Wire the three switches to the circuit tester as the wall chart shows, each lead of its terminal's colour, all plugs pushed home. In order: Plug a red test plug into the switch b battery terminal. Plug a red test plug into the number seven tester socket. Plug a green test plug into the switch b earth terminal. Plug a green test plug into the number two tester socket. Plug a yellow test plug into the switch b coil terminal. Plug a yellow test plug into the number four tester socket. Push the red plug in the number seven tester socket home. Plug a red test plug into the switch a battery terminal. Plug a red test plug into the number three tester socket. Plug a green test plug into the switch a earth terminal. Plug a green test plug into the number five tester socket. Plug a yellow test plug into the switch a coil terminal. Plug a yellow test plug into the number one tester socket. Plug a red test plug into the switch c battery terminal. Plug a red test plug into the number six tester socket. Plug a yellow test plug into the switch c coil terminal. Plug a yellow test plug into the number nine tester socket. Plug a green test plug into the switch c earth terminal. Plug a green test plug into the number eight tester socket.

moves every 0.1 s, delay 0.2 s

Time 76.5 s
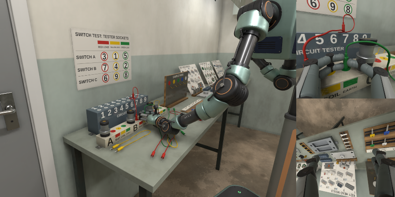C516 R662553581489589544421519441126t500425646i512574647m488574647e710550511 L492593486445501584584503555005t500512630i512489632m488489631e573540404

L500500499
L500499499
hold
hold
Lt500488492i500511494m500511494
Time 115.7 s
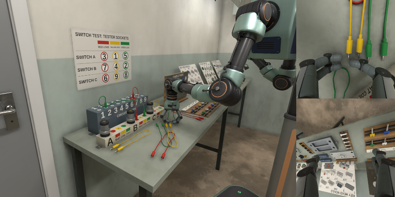C516 R661553582489589543421519441126t500425646i512574647m488574647e710550511 L532608481500600500400500505014t500516630i512485630m488485631e574544414

L499499493
L498499492
L498499492
L498499491
L498499491
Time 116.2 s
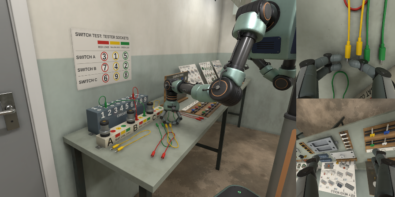C516 R661553582489589543421519441126t500425646i512574647m488574647e710550511 L530608478500600500400500505014t500516630i512485630m488485631e572542411

L499500491
L500500491
L501499491
L501499491
L501499493
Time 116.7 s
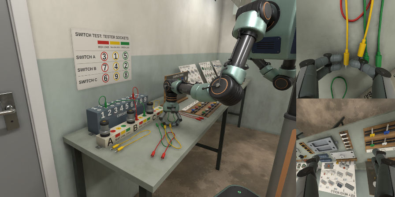C516 R661553582489589543421519441126t500425646i512574647m488574647e710550511 L530608473500600500400500505014t500516630i512485630m488485631e570540406

L501500495
L501500497
hold
hold
hold
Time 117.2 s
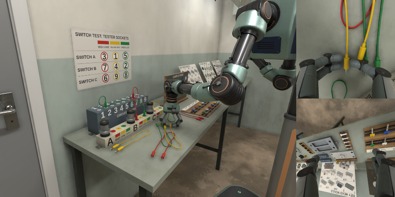C516 R661553582489589543421519441126t500425646i512574647m488574647e710550511 L530608472500600500400500505014t500516629i512485630m488485631e570539403

Lt500501500
hold
L501500500
L500500501
L500499501
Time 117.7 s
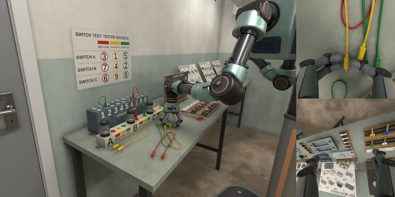C516 R661553582489589543421519441126t500425646i512574647m488574647e710550511 L530608472500600500400500505014t500516629i512485630m488485631e570539403

hold
hold
L501499500
hold
Lt500496501i500504501m500504500
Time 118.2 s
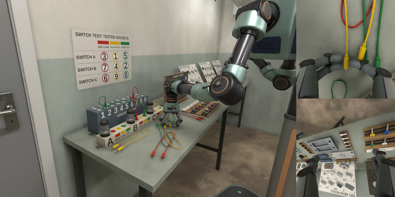C516 R661553582489589543421519441126t500425646i512574647m488574647e710550511 L530608472500600500400500505014t500516629i512485630m488485631e570539404

Lt500495500i500505500m500505500
Lt500495500i500505500m500505500
Lt500501500m500505500
Lt500500499i500501499m500501499
Lt500497497i500502498m500502498
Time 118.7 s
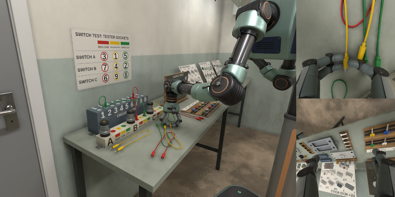C516 R661553582489589543421519441126t500425646i512574647m488574647e710550511 L530608472500600500400500505007t500514630i512489631m488489631e570539404

hold
Lt500496498i500503499
Lt500497499
L501497500m500502499
L501495500
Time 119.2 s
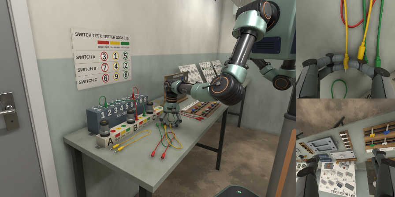C516 R661553582489589543421519441126t500425646i512574647m488574647e710550511 L530608472500600500400500505006t500513629i512489631m488489630e570539404

L501492499
L501490499
L500486499
L500485500
L501490500
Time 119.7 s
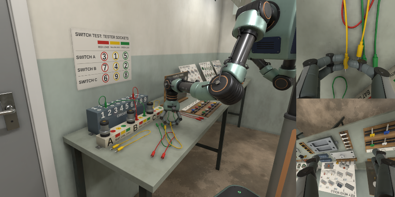C516 R661553582489589543421519441126t500425646i512574647m488574647e710550511 L530603472500600500400500505006t500513629i512490631m488489630e568537402

hold
hold
hold
L500486500501497499500
L500472501501494498500
L499466503503488496500
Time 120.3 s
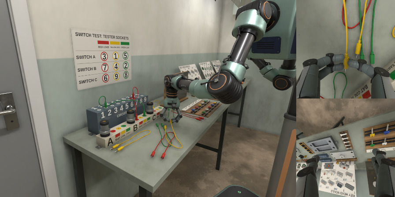C516 R661553582489589543421519441126t500425646i512574647m488574647e710550511 L530601472500600500400500504006t500513629i512490631m488489630e565535401

L498466506504481494500i500503498
L497473508505476492500
L497480509506472490500
L497487509507471490500
L497492508507471490500
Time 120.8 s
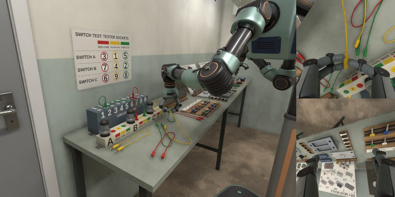C516 R661553582489589543421519441126t500425646i512574647m488574647e710550511 L529585475509599508404511473006t500513629i512490630m488489630e552523396

L497496508507471489500t500496498i500504498m500503499
L497498508507470489500t500495498m500504499
L497500508507470489500i500505498
L498501508508471489500t500494497m500504498
L497501507507472489500t500493496i500506497m500505497
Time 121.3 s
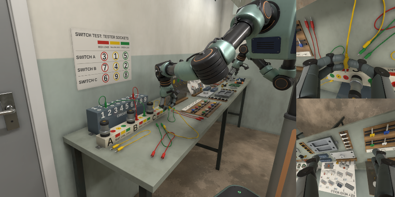C516 R661553582489589543421519441126t500425646i512574647m488574647e710550511 L527583481519594528436533431006t500513629i512490630m488490631e547514392

L497501507507471488500
L498501507508472488500
L498502507508472489500t500492495i500507496m500506497
L498501506508472489500
L498501505508471488500t500491495i500508496m500507497
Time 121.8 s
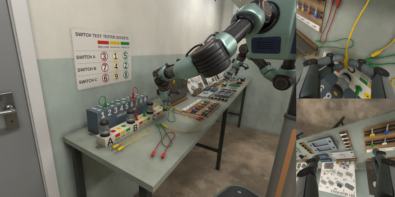C516 R661553582489589543421519441126t500425646i512574647m488574647e710550511 L525584486517584552493553416005t500513630i512490631m488490631e547508387

L498501504509472488500t500490494m500507496
L498501503510473488500i500509495m500508496
L497500501511473488500t500489493i500510495
L497499498511473489500
L497497495513473489500t500488492i500510494m500509495
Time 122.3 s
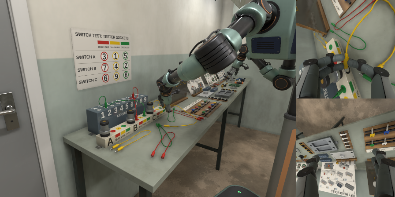C516 R661553582489589543421519441126t500425646i512574647m488574647e710550511 L523584488503571570547561436005t500512630i512490631m488490631e549506383

L497495493515473490500
L497492489516474492500
L497490486517475493500t500487491i500512493m500510494
L495487484518476494500
L495486482520476494500t500486491m500511494
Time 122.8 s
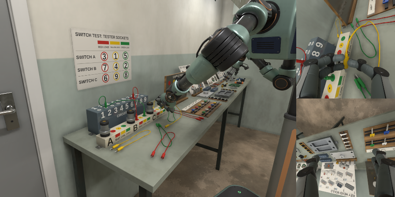C516 R661553582489589543421519441126t500425646i512574647m488574647e710550511 L520582485480555581577560479005t500512630i512490631m488490631e553502377

L494486482520477493500t500485490i500513492
L493486482520477493500
L491486481522477493500t500484489m500512493
L490487482523478493500
L488490484523479493500
